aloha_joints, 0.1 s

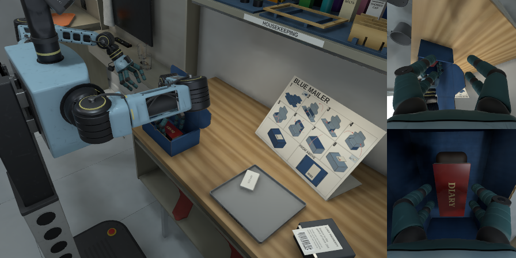R joints 92 11 -112 87 -87 68 75, 445 5 897, 0 0 -100, -100 -1 0, 71, tips 19 -43 131, 19 44 131, -19 44 131, -19 -43 131. L joints 110 92 -119 129 -83 49 61, 425 244 1013, 34 -48 -81, 86 50 7, 55, tips 19 36 131, 19 -35 131, -19 -36 131, -19 36 131. Torso joints 746. Base. Camera -96 -807 1642, 51 61 -61, 79 -61 4
[1.927, 1.603, -2.073, 2.252, -1.445, 0.863, 1.069, 0.49, 0.019, 0.036, 0.131, 0.019, -0.035, 0.131, -0.019, -0.036, 0.131, -0.019, 0.036, 0.131, 1.598, 0.192, -1.961, 1.525, -1.526, 1.188, 1.310, 0.64, 0.019, -0.043, 0.131, 0.019, 0.044, 0.131, -0.019, 0.044, 0.131, -0.019, -0.043, 0.131, 0.746, 0.000, 0.000, 0.000]

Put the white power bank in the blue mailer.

[1.927, 1.603, -2.073, 2.252, -1.445, 0.863, 1.069, 0.49, 0.019, 0.036, 0.131, 0.019, -0.036, 0.131, -0.019, -0.035, 0.131, -0.019, 0.036, 0.131, 1.607, 0.196, -1.955, 1.531, -1.521, 1.196, 1.311, 0.63, 0.019, -0.043, 0.131, 0.019, 0.043, 0.131, -0.019, 0.043, 0.131, -0.019, -0.044, 0.131, 0.746, 0.000, 0.000, 0.000]
